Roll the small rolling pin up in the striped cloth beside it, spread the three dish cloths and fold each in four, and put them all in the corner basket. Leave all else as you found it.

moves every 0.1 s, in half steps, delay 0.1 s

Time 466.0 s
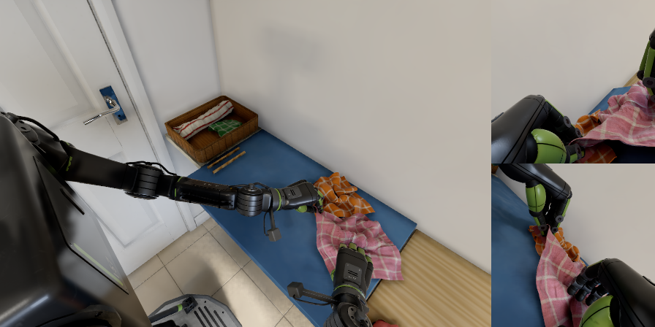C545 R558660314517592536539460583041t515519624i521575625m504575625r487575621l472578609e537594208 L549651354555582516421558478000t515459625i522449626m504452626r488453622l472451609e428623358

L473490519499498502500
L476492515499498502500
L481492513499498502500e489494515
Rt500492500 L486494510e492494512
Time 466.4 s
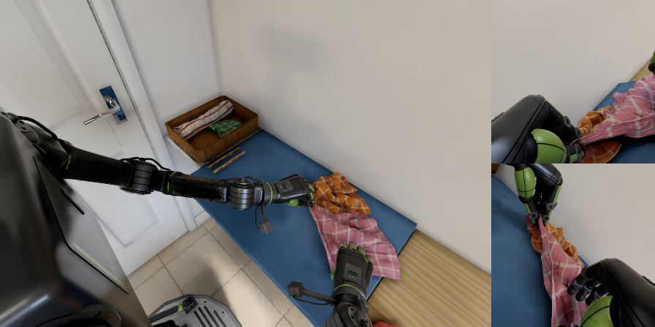C545 R558660314517592536539460583041t515519625i521575625m504575625r487575621l472578609e537594208 L543649358554583517421556476000t515459625i522449626m504452626r488453622l472451609e423622363

Le498496506
hold
Rt497491500
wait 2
Rt497491501
R497504497t496491501 L496498501
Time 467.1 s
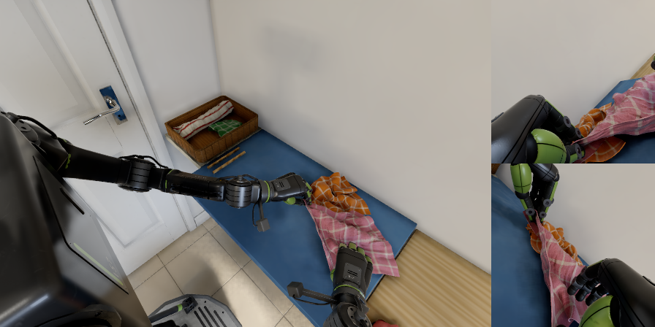C545 R558660314517591537540460582041t517519624i521575625m504575625r487575621l472578609e536595208 L542649359553583517421556476000t515459625i522448626m504452626r488453622l472451609e422622363

R491504495 L492500499500498500500
R484504491496498501500t496490500 L487504496
R479504487494494500500 L483506493499498502500
R477504486493494502500 L480510491499496502500
